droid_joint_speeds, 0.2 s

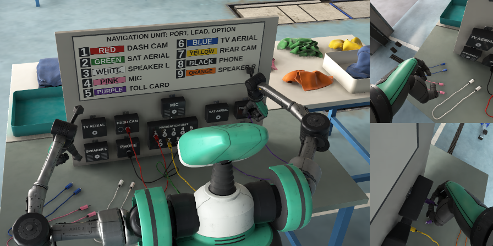R joints 116 44 -104 66 -95 87 -60, 661 -334 184, 26 40 -88, -2 -91 -42, 1, tips 16 35 106, 18 57 109, 7 45 63, -10 43 55, -22 42 51. L joints 137 92 -104 117 -99 89 -98, 457 396 248, 11 -41 -91, -61 -74 26, 12, tips 17 -28 107, 17 -66 108, 6 -44 75, -10 -40 66, -22 -39 59. Torso joints 204. Base. Camera -828 367 1272, 79 -23 -57, -25 -97 3

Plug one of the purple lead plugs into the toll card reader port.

[0.00, -0.02, 0.01, -0.02, 0.00, 0.01, 0.00, 1.00, 0.000, 0.000, 0.000, 0.000, 0.000, 0.000, 0.000, 0.000, 0.000, 0.000, 0.000, 0.000, 0.000, 0.000, 0.000, 0.00, 0.01, 0.00, 0.01, 0.00, 0.01, 0.00, 0.88, 0.000, 0.000, 0.000, 0.000, 0.000, 0.000, 0.000, 0.000, 0.000, 0.000, 0.000, 0.000, 0.000, 0.000, 0.000, 0.000, 0.000, 0.000, 0.00]
